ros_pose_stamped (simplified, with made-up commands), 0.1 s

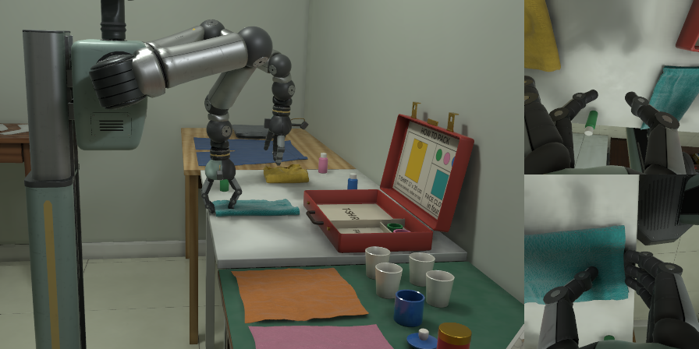R 354 80 801, 3 0 -100, -100 7 -3, 39, tips 0 -29 145, 23 28 146, 0 27 146, -23 28 146. L 564 255 908, -5 3 -100, -5 -100 -3, 40, tips 0 30 145, 23 -103 129, 0 -28 147, -23 -102 129. Base. Camera 129 -1606 1312, 20 95 -24, 98 -20 3
right_pose: {position: {x: 0.3538, y: 0.0799, z: 0.8009}, orientation: {x: -0.683, y: 0.730, z: -0.012, w: 0.013}}
right_gripper: {position: 0.0391}
right_thumb: {thumb_x: 0.0000, thumb_y: -0.0295, thumb_z: 0.1447}
right_index: {index_x: 0.0230, index_y: 0.0277, index_z: 0.1465}
right_middle: {middle_x: 0.0000, middle_y: 0.0273, middle_z: 0.1465}
right_ring: {ring_x: -0.0230, ring_y: 0.0275, ring_z: 0.1464}
left_pose: {position: {x: 0.5643, y: 0.2553, z: 0.9078}, orientation: {x: -0.999, y: 0.027, z: 0.026, w: 0.014}}
left_gripper: {position: 0.0402}
left_thumb: {thumb_x: 0.0000, thumb_y: 0.0297, thumb_z: 0.1451}
left_index: {index_x: 0.0230, index_y: -0.1026, index_z: 0.1290}
left_middle: {middle_x: 0.0000, middle_y: -0.0281, middle_z: 0.1466}
left_ring: {ring_x: -0.0230, ring_y: -0.1024, ring_z: 0.1290}
base: {forward: 0.0000, left: 0.0000, turn_left: 0.000}

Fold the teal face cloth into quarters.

right_pose: {position: {x: 0.3546, y: 0.0797, z: 0.7992}, orientation: {x: -0.683, y: 0.730, z: -0.011, w: 0.012}}
right_gripper: {position: 0.0327}
right_thumb: {thumb_x: 0.0000, thumb_y: -0.0245, thumb_z: 0.1447}
right_index: {index_x: 0.0230, index_y: 0.0227, index_z: 0.1465}
right_middle: {middle_x: 0.0000, middle_y: 0.0223, middle_z: 0.1465}
right_ring: {ring_x: -0.0230, ring_y: 0.0235, ring_z: 0.1464}
left_pose: {position: {x: 0.5646, y: 0.2553, z: 0.9078}, orientation: {x: -0.999, y: 0.027, z: 0.026, w: 0.014}}
left_gripper: {position: 0.0407}
left_thumb: {thumb_x: 0.0000, thumb_y: 0.0298, thumb_z: 0.1451}
left_index: {index_x: 0.0230, index_y: -0.1023, index_z: 0.1293}
left_middle: {middle_x: 0.0000, middle_y: -0.0280, middle_z: 0.1467}
left_ring: {ring_x: -0.0230, ring_y: -0.1025, ring_z: 0.1289}
base: {forward: 0.0001, left: 0.0001, turn_left: 0.000}
